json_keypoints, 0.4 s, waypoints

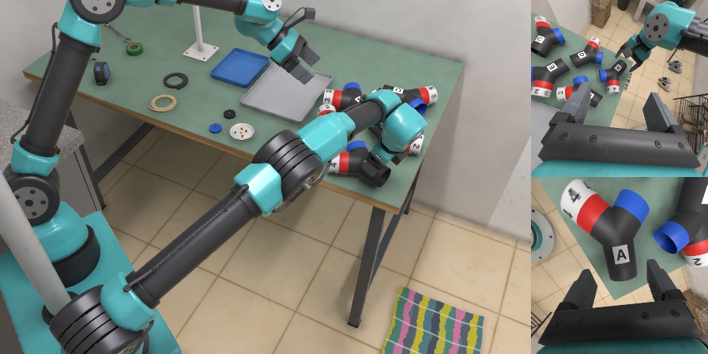R 838 -90 99, 8 37 -93, 97 20 16, 78. L 738 107 321, 48 -62 -62, -73 -67 10, 82. Camera 35 -765 1109, 37 57 -73, 83 -55 -1
{"right": {"points": [828.4, -134.3, 210.4, 790.2, -100.3, 91.3, 885.0, -80.6, 106.9]}, "left": {"points": [679.7, 180.7, 395.4, 700.2, 72.2, 326.0, 775.0, 140.8, 315.9]}}

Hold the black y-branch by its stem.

{"right": {"points": [830.4, -131.5, 202.6, 792.2, -97.6, 83.5, 887.0, -78.1, 99.0]}, "left": {"points": [679.3, 180.6, 396.1, 700.6, 72.0, 327.0, 775.2, 140.8, 317.2]}}
